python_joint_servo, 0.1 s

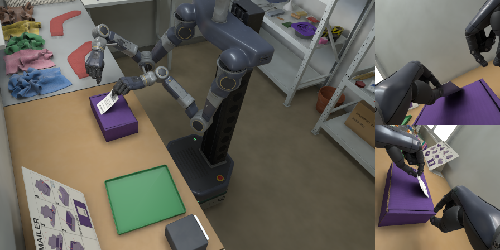R joints 27 44 -14 85 63 -98 -49, 548 -184 139, 15 27 -95, 46 83 31, 2, tips 16 35 124, 16 59 126, 7 43 74, -10 40 66, -21 39 59. L joints -37 19 -20 100 -66 -70 63, 508 -51 144, 74 2 -67, -67 -13 -74, 0, tips 15 -42 123, 16 -53 125, 6 -45 63, -10 -43 56, -22 -42 50. Torso joints 532. Base. Camera 771 1018 1087, -37 -59 -72, -89 45 10
right.servo_j([0.480, 0.770, -0.238, 1.479, 1.108, -1.705, -0.861])
right.gripper.move(0.002)
right.move_thumb(0.016, 0.035, 0.124)
right.move_index(0.016, 0.059, 0.126)
right.move_middle(0.007, 0.043, 0.074)
right.move_ring(-0.010, 0.040, 0.066)
right.move_little(-0.021, 0.039, 0.059)
left.servo_j([-0.651, 0.328, -0.343, 1.748, -1.145, -1.229, 1.097])
left.gripper.move(0.000)
left.move_thumb(0.015, -0.042, 0.123)
left.move_index(0.016, -0.053, 0.125)
left.move_middle(0.006, -0.045, 0.063)
left.move_ring(-0.010, -0.043, 0.056)
left.move_little(-0.022, -0.042, 0.050)
torso.move(0.532)
base.move(0.000, 0.000, 0.000)

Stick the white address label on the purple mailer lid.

right.move_thumb(0.015, 0.034, 0.124)
left.servo_j([-0.660, 0.278, -0.356, 1.740, -1.188, -1.225, 1.157])
left.move_thumb(0.017, -0.050, 0.120)
left.move_index(0.018, -0.045, 0.121)
left.move_middle(0.006, -0.044, 0.063)
left.move_little(-0.021, -0.041, 0.051)
